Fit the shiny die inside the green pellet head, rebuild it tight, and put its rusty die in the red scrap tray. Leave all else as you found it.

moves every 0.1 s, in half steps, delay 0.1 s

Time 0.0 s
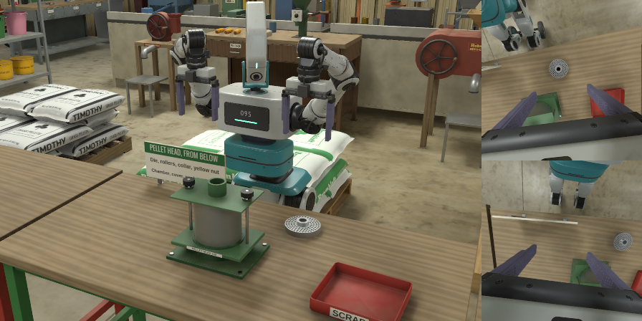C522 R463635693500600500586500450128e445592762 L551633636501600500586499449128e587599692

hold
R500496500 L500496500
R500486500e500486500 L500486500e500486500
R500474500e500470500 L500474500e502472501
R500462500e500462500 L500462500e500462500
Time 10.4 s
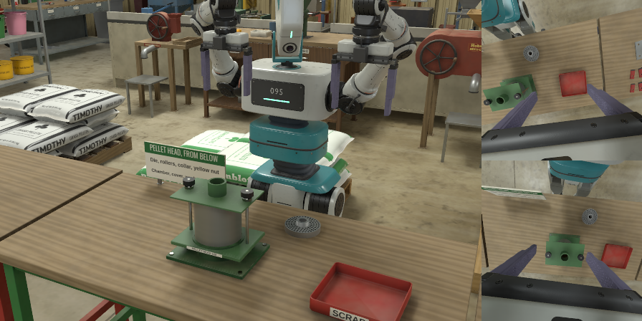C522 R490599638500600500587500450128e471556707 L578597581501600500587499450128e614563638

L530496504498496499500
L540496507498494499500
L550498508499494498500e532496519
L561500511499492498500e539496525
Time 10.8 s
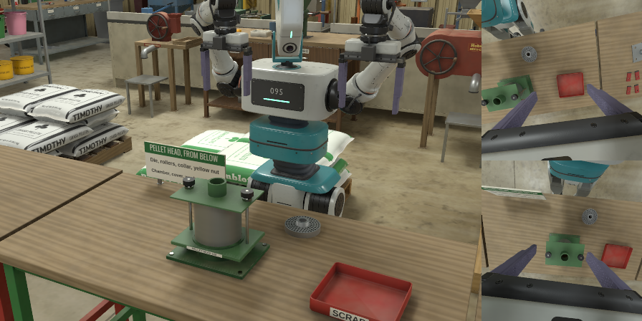C522 R490599638500600500587500450128e471556707 L584597582501600498588498452128e619563639

L568504515500492500500e548502528
L576510519502492501500e556508528
L578516524502492501500e560512529
L577526528502492501500e564520532
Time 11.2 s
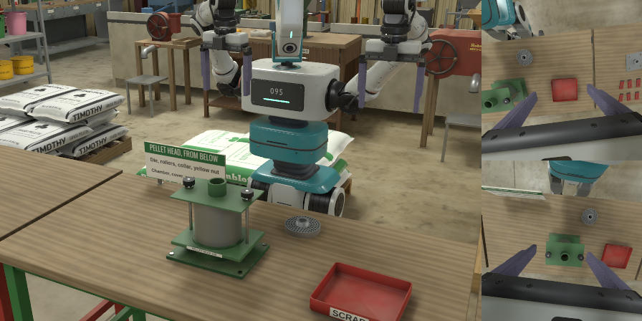C522 R490599638500600500587500450128e471556707 L599598585502600498591498458128e630563645

L574534531504494501500e564526532
L569544534507496504500e564532532
L562554538509498507500e562542530
L551564539510502507500e561552527
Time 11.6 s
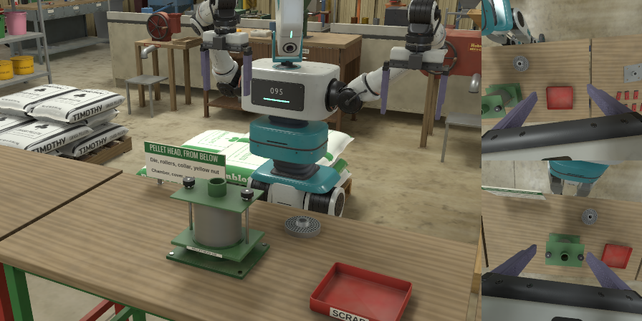C522 R490599638500600500587500450128e471556707 L615605592499600501593501462128e644569653

L536572541510506507500e556558522
L518578540510510507500e550564514
L501580540510514509500e543568508
L485580539510520509500e535570501
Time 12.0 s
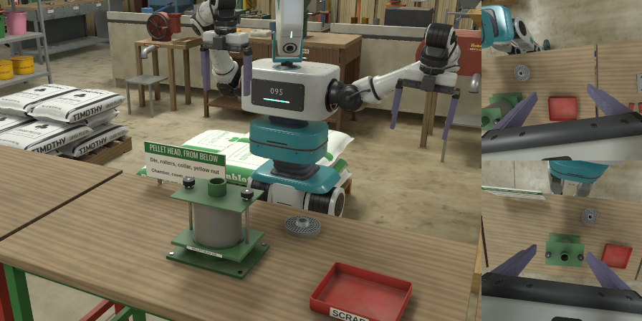C522 R490599638500600500587500450128e471556707 L623621601493599508590510459128e658583658

L468578539510524509500e525572492
L454572537507528510500e516572486
L444566536506532510500e508570479
L433558537502536507500e500568471
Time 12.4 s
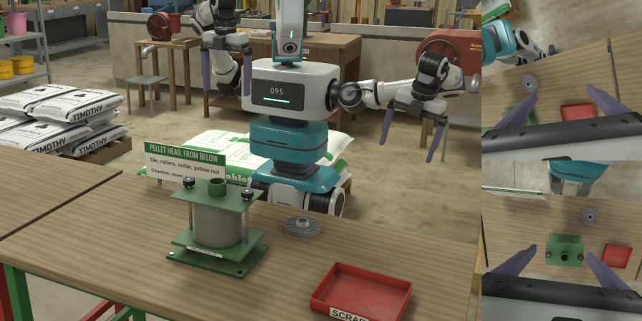C522 R490599638500600500587500450128e471556707 L617638609487598516580519444128e664599657

L427550538500538506500e492566462
L425540537496540505500e484556460
L427532538495540505500e478544461
L432524537493540504500e476536458
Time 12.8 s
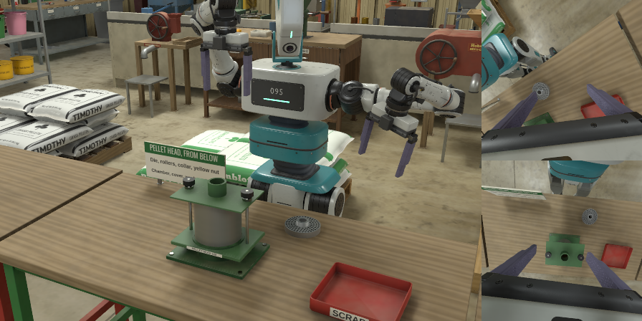C522 R490599638500600500587500450128e471556707 L601650618488597519560522423128e662613650

Re498496501 L436518536491540502500e470526458
L442514536489538501500e470516458
L447510533487538501500e469510462
L456508531488534499500e468504464
